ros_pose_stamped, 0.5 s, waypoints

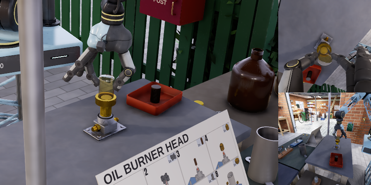R 464 164 161, -4 -3 -100, -75 -66 5, 37, tips 0 -31 175, 30 108 170, 0 29 177, -30 95 176. Camera 1458 -408 688, -74 51 -44, 54 84 7
pose: {position: {x: 0.4643, y: 0.1637, z: 0.1606}, orientation: {x: 0.911, y: -0.412, z: -0.011, w: 0.020}}
gripper: {position: 0.0370}
thumb: {thumb_x: 0.0000, thumb_y: -0.0314, thumb_z: 0.1751}
index: {index_x: 0.0303, index_y: 0.1078, index_z: 0.1705}
middle: {middle_x: 0.0000, middle_y: 0.0289, middle_z: 0.1773}
ring: {ring_x: -0.0303, ring_y: 0.0950, ring_z: 0.1764}

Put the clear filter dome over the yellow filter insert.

pose: {position: {x: 0.4648, y: 0.1640, z: 0.1180}, orientation: {x: 0.911, y: -0.412, z: -0.010, w: 0.020}}
gripper: {position: 0.0221}
thumb: {thumb_x: 0.0000, thumb_y: -0.0078, thumb_z: 0.1671}
index: {index_x: 0.0303, index_y: 0.1079, index_z: 0.1701}
middle: {middle_x: 0.0000, middle_y: -0.0061, middle_z: 0.1632}
ring: {ring_x: -0.0303, ring_y: 0.0952, ring_z: 0.1763}
